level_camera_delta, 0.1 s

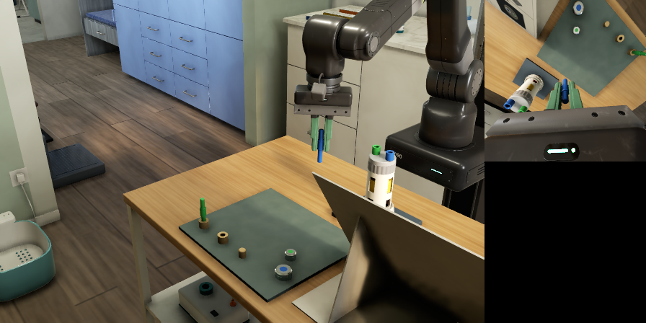R 151 459 983, -1 100 0, -99 -1 17, 13. Base. Camera 680, -1 45 89, 100 3 0

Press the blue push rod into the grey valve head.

R556478510501472499494 B500500500
